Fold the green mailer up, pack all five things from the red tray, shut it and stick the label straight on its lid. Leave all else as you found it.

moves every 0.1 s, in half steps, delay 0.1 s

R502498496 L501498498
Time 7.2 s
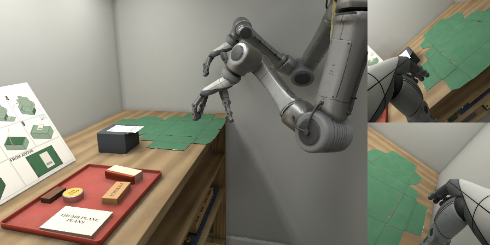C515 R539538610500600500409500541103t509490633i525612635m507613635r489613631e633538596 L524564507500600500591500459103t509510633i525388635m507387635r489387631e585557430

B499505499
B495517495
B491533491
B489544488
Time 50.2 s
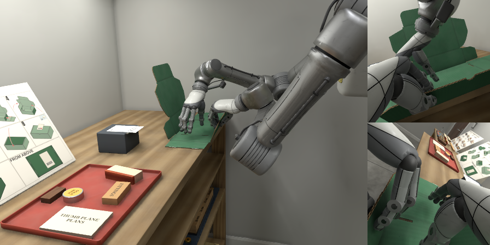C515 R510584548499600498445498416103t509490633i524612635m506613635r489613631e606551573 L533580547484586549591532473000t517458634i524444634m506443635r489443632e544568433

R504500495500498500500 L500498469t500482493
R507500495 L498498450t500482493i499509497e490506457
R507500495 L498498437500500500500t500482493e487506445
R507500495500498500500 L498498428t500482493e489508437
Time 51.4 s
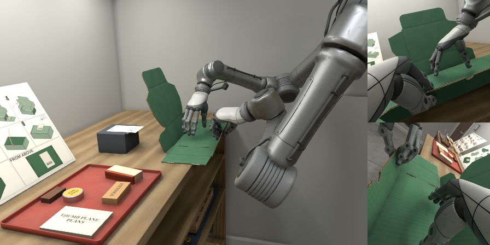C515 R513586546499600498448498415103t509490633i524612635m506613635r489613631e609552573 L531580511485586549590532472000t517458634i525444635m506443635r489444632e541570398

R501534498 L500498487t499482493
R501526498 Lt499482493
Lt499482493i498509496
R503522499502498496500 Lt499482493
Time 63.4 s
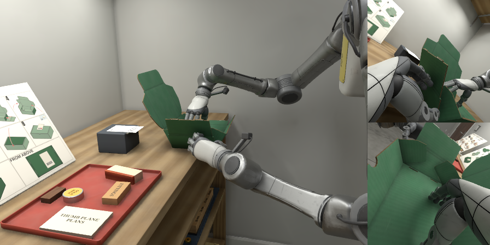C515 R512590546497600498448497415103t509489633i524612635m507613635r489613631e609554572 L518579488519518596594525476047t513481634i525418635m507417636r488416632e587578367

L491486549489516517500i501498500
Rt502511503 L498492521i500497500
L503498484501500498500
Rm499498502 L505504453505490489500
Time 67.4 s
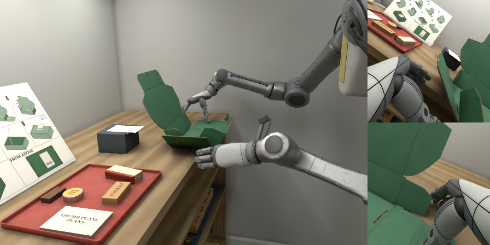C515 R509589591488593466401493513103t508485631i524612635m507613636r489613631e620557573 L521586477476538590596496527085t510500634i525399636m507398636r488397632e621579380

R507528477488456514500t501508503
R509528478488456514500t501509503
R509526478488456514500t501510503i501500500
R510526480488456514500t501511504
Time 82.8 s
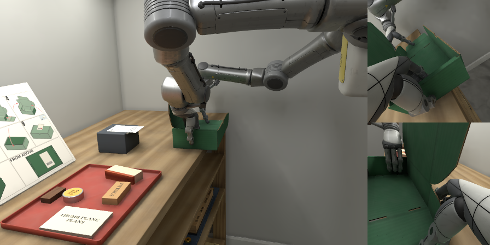C515 R512587581516588455417487446103t509489633i525612635m507613636r489613631e599539578 L504586508500600502473502404021t518456631i525419635m506418635r488400632e494488410

Lt500487495i499514497m500504499r500503500
Lt500486494i499515497m500504499r500503500
Lt500485494m500505499r500504500
Rt503522505 Lt500484493i499516496r500504500
L502500501500500500500t501483492i498517496m500505499r500504500
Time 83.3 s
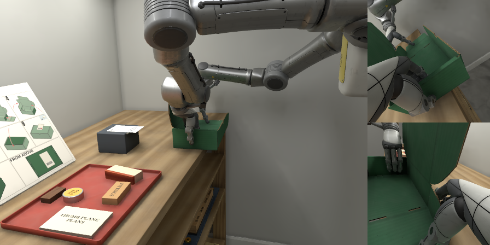C515 R512587581516588455417487446103t509489633i525612635m507613636r489613631e599539578 L504586508500600502473502404020t518456631i525420635m506419634r488404632e494488410

Rt503521505 Lt501482492i498518496m500506499r500504500
Rt503521505 Lt501481492r500505500
Rt503521504i501490503 Lt501481491i499519496r500505500
Lt501479490i499520495m500507498r500505499
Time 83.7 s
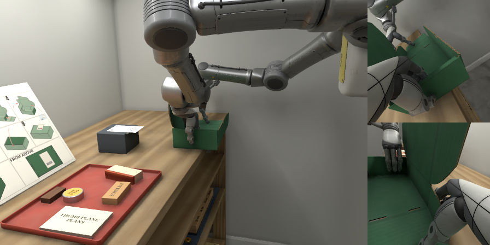C515 R512587581516588455417487446103t509489632i525612635m507613636r489613631e599540578 L504585508500600503473503404019t518455631i525420635m506420634r489410632e494489409

Rt503520504 Lt501478489m500508498r500505499
Lt501478489r500505499
Lt501478489r500505500
Rt503521504 L501500503t501478490i498521495r500504500
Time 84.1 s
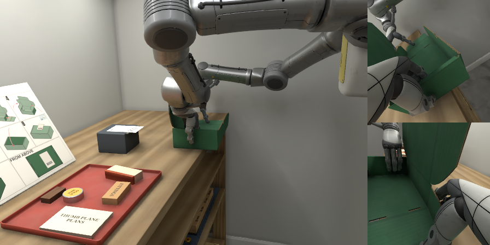C515 R512587581516588456417488445103t508488632i525612635m507613636r489613631e599539578 L504585508500600503473503404018t518455631i525420635m506420634r489417631e494489409

Rt503522504 Lt501478490r500504500
Lt501478489r500504500
Lt501477489m500507499
Rt503523505 Lt501477489r500504500
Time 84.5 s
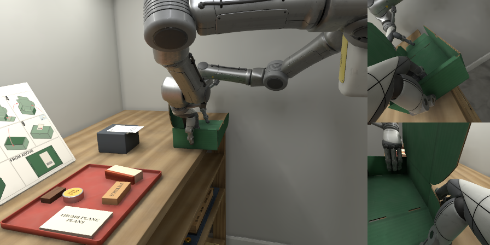C515 R512587581516588456417488445103t508488632i525612635m507613636r489613631e599539578 L504585507500600503473503404016t518454631i525422635m506422634r489422631e494488409

Ri502491503 Lt501477489i498519495
Rt503524505 L503500504t501477488m500506498r500503500
Lt501476488r500503500
Ri501492502 L503502504t501476488m500505499r500503500
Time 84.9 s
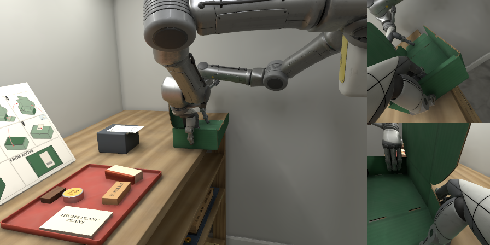C515 R512587581516588455417487446103t509488632i525612635m507613636r489613631e599539578 L504585507500600503473503404013t518454631i525425635m506424634r489424631e494488409

Lt501476488r500503499
Lt501476488i498517495r500504499
Ri502493502 Lt501476488i498518495m500505499
Rt504525505 Lt501476488r500503500
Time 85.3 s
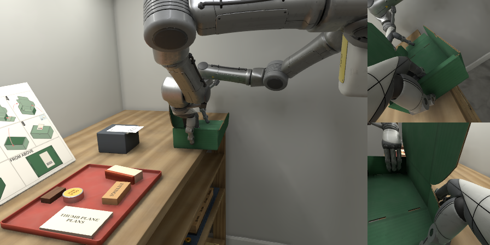C515 R512587581516588455417487446103t508488632i524611635m507613636r489613631e599539578 L504585507500600503473503404011t518453631i524426635m507425634r489426631e494489409

Ri502494502 Lt501476488i499517495
L502500505501500498500t501475488
Ri503495502 Lt501476488r500503499
L503498508t501476488i498516495m500503499
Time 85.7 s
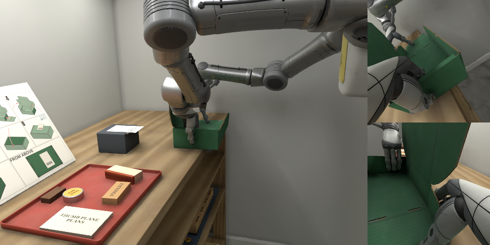C515 R512587581516588456417488445103t509488632i524611635m507613636r489613631e599539578 L504585507501600503473503404007t519451631i525428635m507427634r489428631e494488409

Rt504525505 Lt501477488m500503499
Ri503495502 L504498511502500501500t500477488m500504499
Lt500477488
Lt500476488i499513496
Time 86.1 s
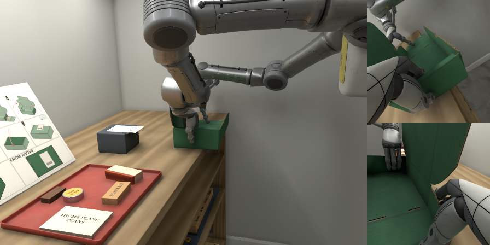C515 R512587581516588456417488445103t509489633i525611635m507613636r489613631e599539578 L504585507501600503473503404004t519451631i525431634m507430633r489430630e494489408

Ri502495502 L503498508501500498500t500476488
Lt500476487
Lt500477488
Lt500477488
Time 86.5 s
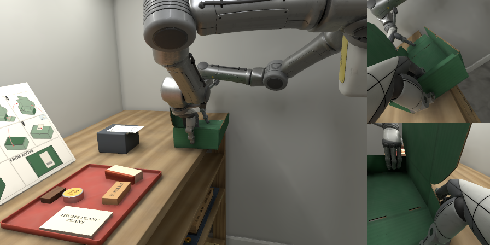C515 R512587581516588456417488445103t509489633i525612635m507613636r489613631e599539578 L504585507501600504474504404004t519450631i525431634m507430634r489430630e494488408

Lt500477488
Lt500477488
Lt500477488
Rt503524505 L504504511496500503500t500477488
L504508511489500504500t499477488
Rt503523505 L503510513485500504500t499476488
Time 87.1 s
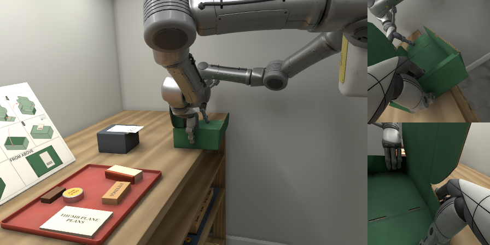C515 R512587581516588456417488445103t509489633i525612635m507613636r489613631e599539578 L504586507500600502474502404004t519450631i525431634m507430634r489430630e494489408

L503512513482500505500t499476487
L503516513482502505500t499476487
Rt503522505 L504522511482502505500t502476487i498514495r500502500e504486551
L502526510482500505500t502476487e505490549
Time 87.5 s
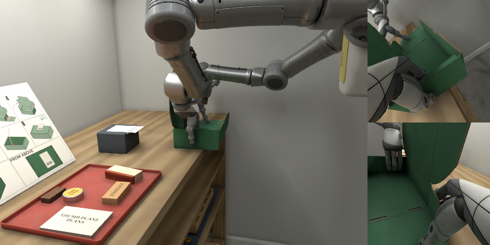C515 R512587581516588455417487445103t509489632i524612635m507613636r489613631e598539578 L504586507497599489473489404004t518452631i525432634m507431633r489431630e495484418

Rt503521504 L502526510480500504500t502475487e505498545
L503526508479500506500t502475487r500502500e508502548
Rt503521504 L503526508481500506500t503474487
Ri503495501 L502524505487500505500t503474486
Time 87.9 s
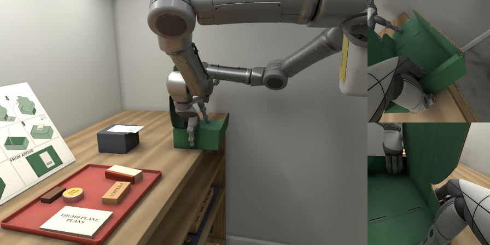C515 R512587581516588456417488445103t509489633i524612635m507613636r489613631e598539578 L505589507494597478474477406004t518453632i525433633m507432633r489432630e495482424

Lt503473486r500502500
Ri503495501 L501518503496500500500t503473486
Rt503522504 Lt503473486r500500501
Lt503473486r500499501
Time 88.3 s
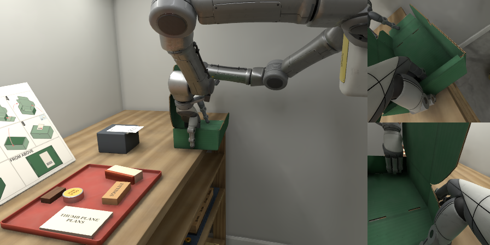C515 R512587581516588456417488445103t509488632i525612635m507613636r489613631e598539578 L505589508493597475475474407005t518454632i524434632m507432633r489434630e496482427

Lt503475488i499510498r500498500
L504516500498500499500t501488495i499504499r500500499
Rt503523505i504496501 L512512499500496500500t500500499i500499500
L512508499503496499500t500501500m500499500
L508502497505498498500r500499500
L505484498508500497500t500499500i501497501m500497501
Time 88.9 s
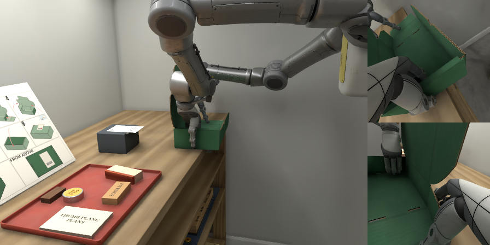C515 R512587581516588456417488445103t509489633i526611635m507613636r489613631e598539578 L506589508494597476476475406007t517458633i524435632m507433632r489433630e496483426

Ri502498501 L503464499511500496500t500500499i500497500m500497500r500497500
Ri502498500 L500442500515500496500t499506500i500493501m500493501r500494501
Ri502499500 L498426499518500495500t497518501i500487502m500489502r500490501
Rt503521504i501499500 L496428489519500494500t497521501i500486502m500488502r500490501e500458446
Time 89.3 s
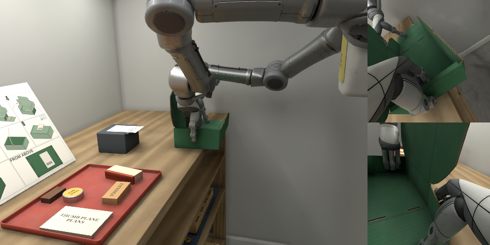C515 R512587581516588456417488445103t509490633i526612635m507613636r489613631e599539578 L506582508496599485476484404013t517459633i524430633m507428633r489429630e495480418

L496440476519500494500t498514501
Rt503521504i501500500 L496466471516500495500m500497501
Rt503521504 L497496474509500495500i500500501m500501500
Ri502500499 L499520484504500497500m500502500
